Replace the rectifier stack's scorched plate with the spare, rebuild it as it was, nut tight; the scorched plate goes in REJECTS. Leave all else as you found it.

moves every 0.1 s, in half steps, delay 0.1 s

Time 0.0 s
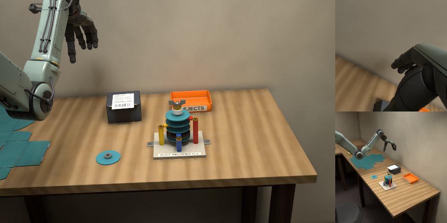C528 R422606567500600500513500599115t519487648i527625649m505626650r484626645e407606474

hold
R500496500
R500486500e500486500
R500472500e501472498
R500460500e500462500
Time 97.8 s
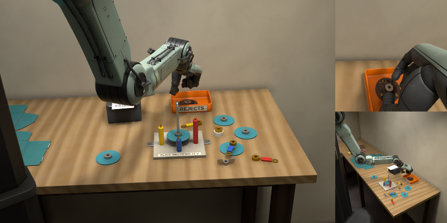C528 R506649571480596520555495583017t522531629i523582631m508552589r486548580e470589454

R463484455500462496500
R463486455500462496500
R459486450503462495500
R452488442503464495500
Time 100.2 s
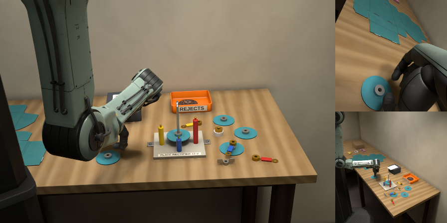C528 R448663499494600503408494540017t522531629i523582631m508552589r486548580e451595411

hold
hold
R501514503
R501528503
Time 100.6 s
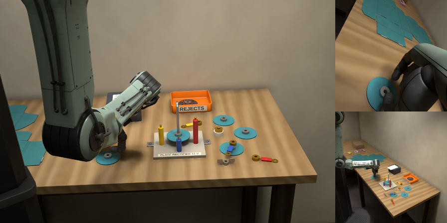C528 R448664499494600502408493538017t522531629i523582631m508552589r486548580e451595412

R502530501
R502524501
R500514500
hold
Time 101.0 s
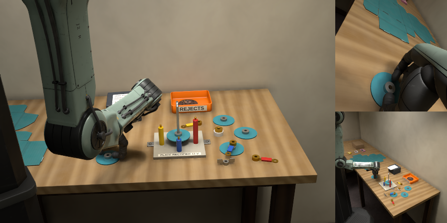C528 R448669499494600502408493538017t523531628i523582631m508552589r486548580e452595413

hold
Rt500501501i500498500
Rt500505501i501494500
hold
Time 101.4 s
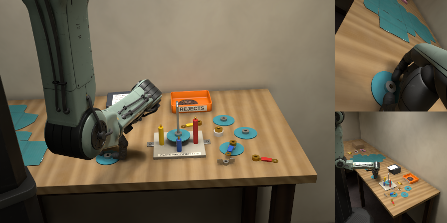C528 R448669499494600502408494538014t522532628i523579631m508552589r486548580e452595413

Rt500504500i501494499
Ri500494500
Rt500498500i500499500
Rt501505497i501492496m500500498r500500498
Rt502515493i503485491m500500496r500500496
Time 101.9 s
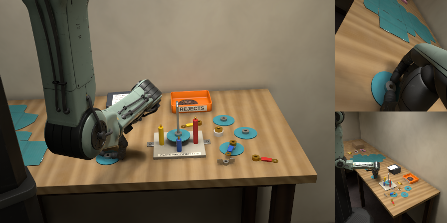C528 R448669499494600502408494538009t522535628i524574631m508552589r486548580e452595413

Rt502521490i504480488
Rm500500496r500500496
Rt502523489i504478488m500500496r500500497
Rm500500496r500500497
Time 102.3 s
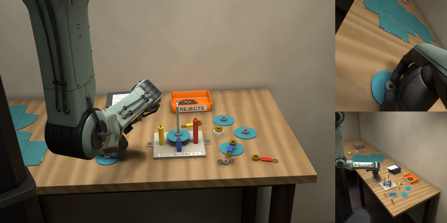C528 R448670499494600502408494538007t523537628i525573630m508552584r486549575e452595413

Rm500500496r500501497
R500500500m500500496r500501497
R502482501
R506462501500502500500m500501497r500501497
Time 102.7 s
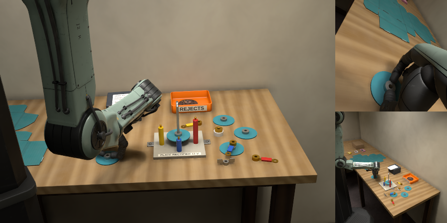C528 R448669499494600502408494538007t523537629i525573631m508552579r486550571e451595412

R522448505498510499500
R542440512498516499500
R557432518498520499500m500501498r500501498
R565430520498524499500
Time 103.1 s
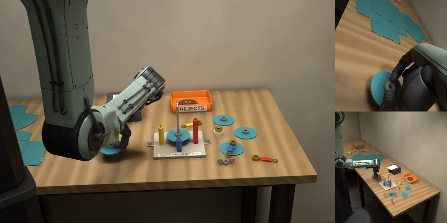C528 R454657501495600502411494546007t523537629i525573631m508553577r486550568e451595413

R568430522498526499500
R568428522497526496500
R571430521497526496500
R573434522496526498500
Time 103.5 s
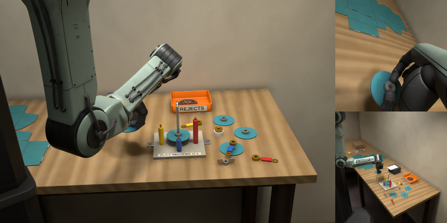C528 R469641505496600502422496563007t523537629i525572631m508554575r486551567e453595418

R576440524498528499500
R580450524499530497500
R577464522497532496500
R573474522497534496500
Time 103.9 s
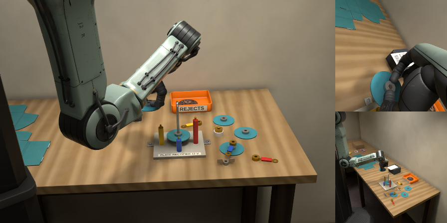C528 R487628510498600502438497579007t523537629i525572631m508554575r486551567e459595426

R573484522497534496500
R569494520497532496500
R545512514499522497500
R521526507499510497500
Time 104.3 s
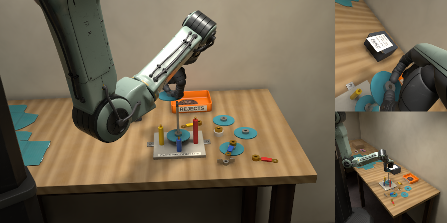C528 R502626514499600500459500591007t523537629i525572631m508554575r486551567e463595430

R505520503
hold
R498500499500500500500
hold
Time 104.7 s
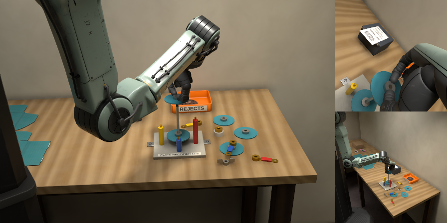C528 R504629515500600500462500592007t523537629i525572631m508554575r486551567e463595429

hold
R501502498506500501500
R502504496509500500500
R502508496507500499500
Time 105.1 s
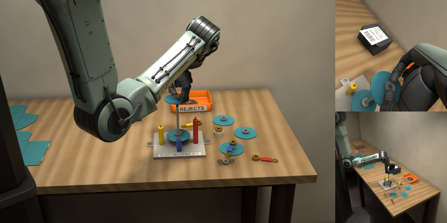C528 R504630515499600502462497592007t523537629i525572631m508554575r486551567e462595428

R499512497
R500514500
R499514502
R500510500
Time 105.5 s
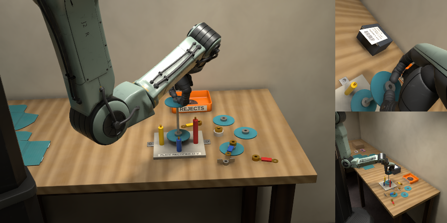C528 R504632515500600505462496592007t523537629i525572631m508554575r486551567e461595427

hold
hold
hold
R500520500497500510500
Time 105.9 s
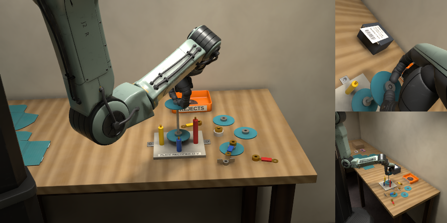C528 R504633515500600505462496592007t523537629i525573631m508554575r486551567e461595427

R502542501492500518500
R502552501491500520500
R502554501491498520500
R500554500491498520500
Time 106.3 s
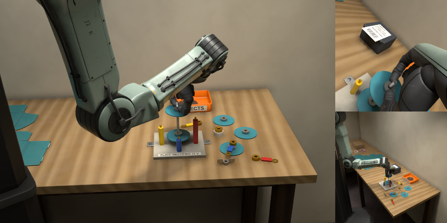C528 R504641515489599500462496593007t523537629i525572631m508554575r486551567e464595430

R498554499491500520500
R498554499494500515500
R498550499497500510500
R496540498498500504500
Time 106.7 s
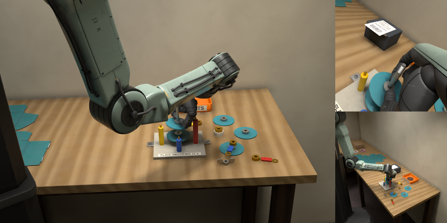C528 R504654515474596494462495592007t522537629i525572631m508554575r486551567e471593436

R496532498
R496520498
hold
hold
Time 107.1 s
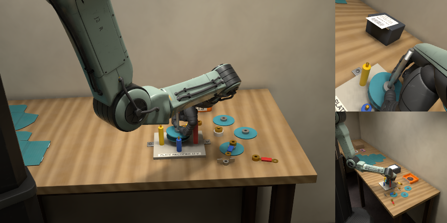C528 R504659515473596494462496592007t522537629i525572631m508554575r486551567e472593436

R496504498t503517492i502483491
Rt501506497i500494497
Rt500499500i501500500
R498504499i501501500
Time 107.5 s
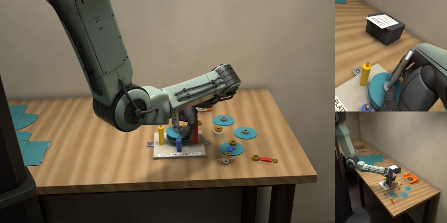C528 R504659515473596494462496592007t522537629i524572631m508554575r486551567e471593436

Rt500499500
Rt500498500i500501500
Rt500496500i500504500
Rt500492501i499509500m500499504r500499504
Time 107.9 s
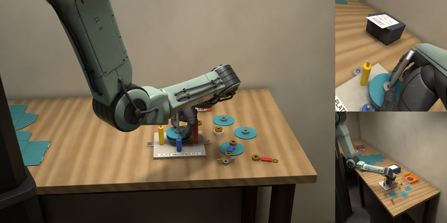C528 R504659515473596494462496592009t522535628i525574631m508554575r486551567e471593436

Rt500495500i498508499m500498508r500497507
Ri498504499m500499510r500497508
R500496500m500499508r500499507
R500472500i499499500m500500506r500500505
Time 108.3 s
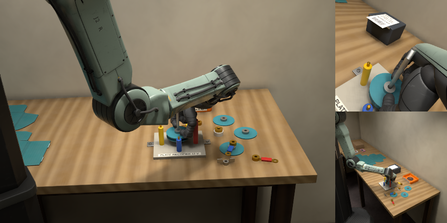C528 R503659515473596493462496592018t522530628i523582630m508552584r486548575e471593436

R500444500t500501500i500499500r500500504
R500428500t500502500m500500502
R500426500
R500426500m500500501
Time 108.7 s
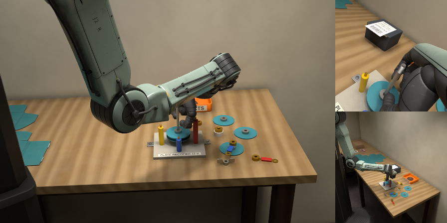C528 R503647515474596494462496592016t522531628i523581630m508552589r486548579e470593435

R502426501
R502430501
R500440500
R500464500
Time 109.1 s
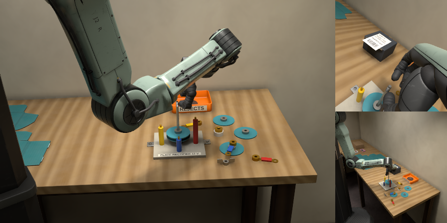C528 R504631515474596494462496592016t522532628i523581630m508552589r486548579e471593436

hold
hold
hold
hold
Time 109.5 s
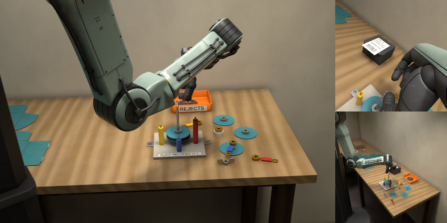C528 R504628515473596494462496592016t522532628i523581630m508552589r486548579e472593436

hold
Rt500500502i500501503m500500501
Rt501494509i499510512m499501513
Rt501478519i501527519m498516539
Rt501464518i504537515m499551555
Rt498465510i507531506m501567544
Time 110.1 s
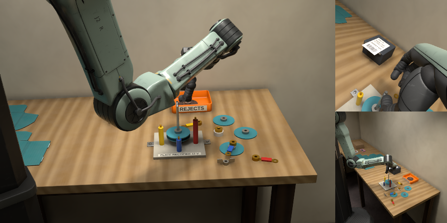C528 R504628515473596494462496592030t523524639i522593644m507554606r486548579e472593436

Rt497478501i507515500m502551519
Rt497490498i504505499m502529503
hold
Rm500506500
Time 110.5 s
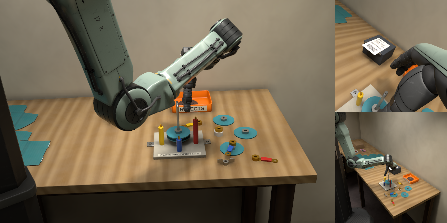C528 R504628515473596494462496592113t520489648i530624650m508620650r486548579e472593436

R505500498501498498500t499504501i500495501m500493500
R516498495502496496500t500508501i500492501m500489500
R524496493502496496500t500511501i500490500m500489500
R527498492502494496500t500511500i501490500m500491500
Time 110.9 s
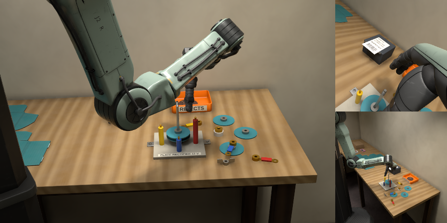C528 R505628514475597494461496592108t520492649i530619651m508618650r486548579e473593437

R528498495501494494500t500510500i501490500m500491500
R526498494501494494500t500510500i500490500m500490500
R527500492501494494500t500510500i500490500m500489500
R530504491503494495500t500510500i500490500m500489500
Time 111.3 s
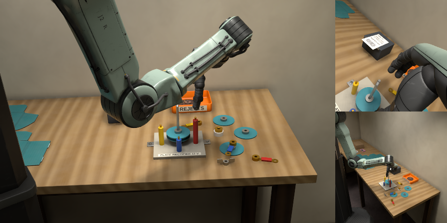C528 R512627512479598494456496590079t520507649i531605650m508605650r486548579e477592439

R533508491504492493500t500510500i500490500m500489500
R533510491502492492500t500509500i500489500m500489500
R532510492501494494500t500509500i500489500m500489500
R533508493502494492500t500509500i500489500m500489500
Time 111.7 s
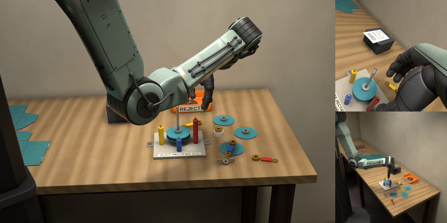C528 R520629510484599495451496587053t520519649i531591650m508590650r486548579e480591440

R532512492502494492500t500510500i500494500m500494500
R527516492503494495500t500510500i500493500m500495500
R527520492502494496500t500508498i499493498m500494498r500500499
R527522492500496496500t500500499i500497500m500498500r500500501
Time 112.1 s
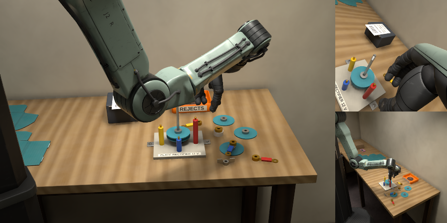C528 R527632509489599497447497584032t520530649i531581650m508581650r486548579e484589440

R526522494500496496500t500501500
R526522494503496495500t500508499i500497500m500496499r500500499
R524522493503496495500t502522495i499489497m499490496r500500496
R522526494500496496500t500499501i500501500m500501500r500501500
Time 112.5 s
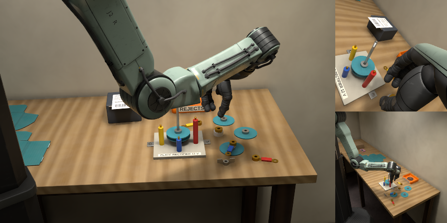C528 R532637507491600497444497583027t520533648i531579650m508579650r486548580e486589441

R519528495500496496500r500500502
R519530495502496496500
R519530495502496496500
R521528495500496496500
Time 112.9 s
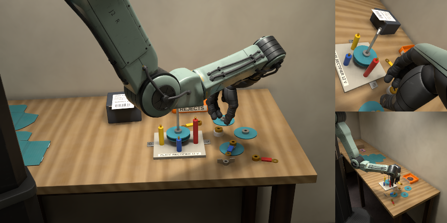C528 R537643506494600498441498581026t520534649i531579650m508579650r487548580e489588441

R519526495500496496500
R516524495502498496500
R514522496502498496500
R514522496502496496500
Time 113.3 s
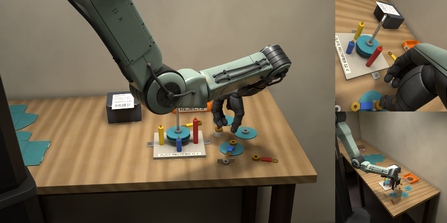C528 R541649505497600499439499580028t520532649i531580650m508580650r487548580e491587442

R515522497502498496500
R516522495500498496500
R512516495
R504506497
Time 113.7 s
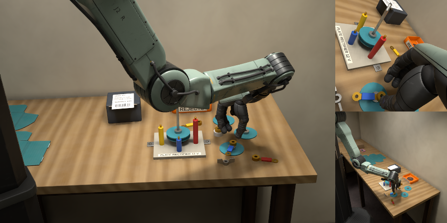C528 R545655504500600499437500578028t520532649i531580650m508580650r487548580e494585443

hold
hold
R501518503500496500500
R501536503500492500500
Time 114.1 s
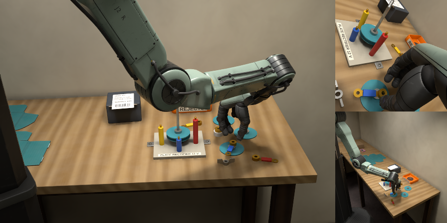C528 R545655504500600500437500578028t520532649i531580650m508580650r487548580e494585443

R501538503
R500532500
R500518500
hold
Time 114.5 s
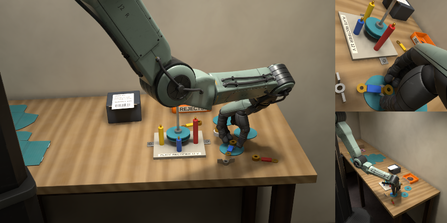C528 R545664504499600499435500576028t520532649i531580650m508580650r487548580e497583445

R500500500
Rt500504500i500498500m500498500
Rt500508500i500494500m500495500
hold
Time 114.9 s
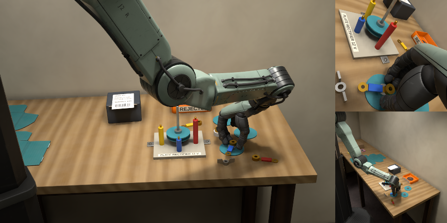C528 R545664504500600499435500576023t520536649i531578650m508578650r487548580e497584445

Rt500507500i500494500m500495500
Rt500503500i500494500m500495500
Rt500501499i500499499m500495500
Rt500506498i499497499m500499499
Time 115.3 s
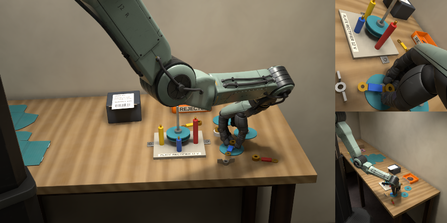C528 R545664504500600500435500576015t520539650i531573651m508572650r487548580e497584445

Rt501514496i499494498m500497498r500501497
Rt502521494i499491498m499494497r500500496
Rt502522493i499490497m499492497
Rt502520493i498489496m499491496r500500497
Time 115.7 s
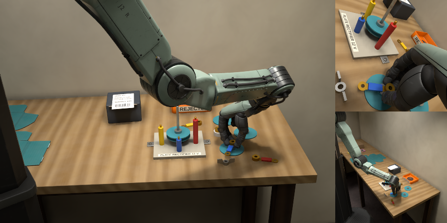C528 R545664504500600500435500576011t520543649i531572650m508573650r487548577e497584445

Rm500491496r500500497
Rt502518494r500500497
Rr500500497
Rr500501497
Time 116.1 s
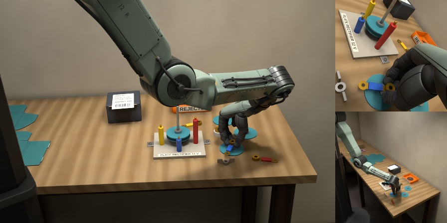C528 R545664504500600499435500576010t519543649i531572650m508572649r487548573e497584445

R500498500
R500480500r500501497
R495460502t502516495i498492497m500493497r500501497
R477442505t502513496i499493498m500494498
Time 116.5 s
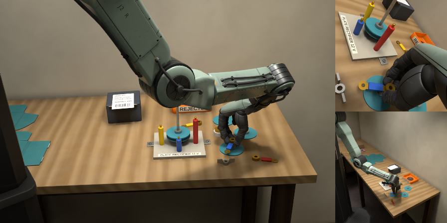C528 R545659504500600500435500576010t519543649i531571650m508572649r486550569e495584444

R457430508t502514496r500501498
R443420512t502516495i498491498m500492497r500502499
R435418514t502518494i498490497m500491496
R432420515
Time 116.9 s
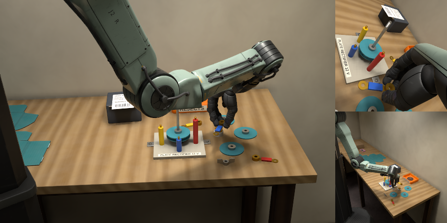C528 R533642507501600500435501576010t520543649i531572650m508573650r486552567e485589441

R430422516i498490496
R422428516501502503500
R415436517
R412454518
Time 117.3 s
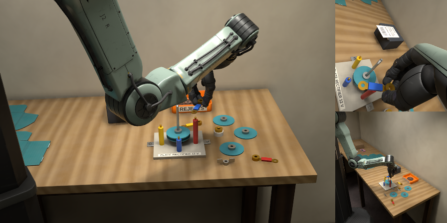C528 R519628510501600500436500577010t520543649i531571650m508572649r486552567e478591439

R414474519
R440504513
R474524506
R492520502t502516495i498492497m499492497
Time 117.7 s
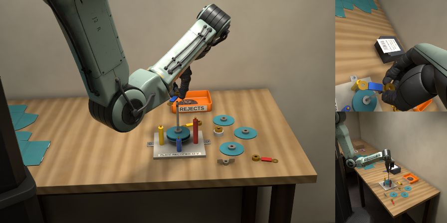C528 R503625513500600500436500576010t520543649i531571650m508572649r486552567e469594435

Rt501513496i498493498m499494497
hold
hold
R499504497500496500500
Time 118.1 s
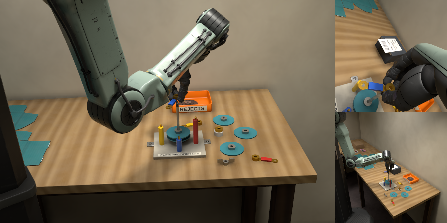C528 R503626513500600500436500576010t520543649i531572650m507572649r486552567e469594435

R502510496500492500500
R502512496500494500500
R501512498
R500514500
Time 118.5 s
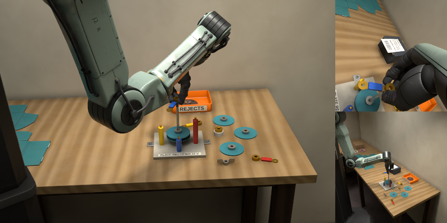C528 R503629513500600500433500574010t520543649i531572650m507572649r486552567e469594435

R500514500
R500510500
hold
R500500500
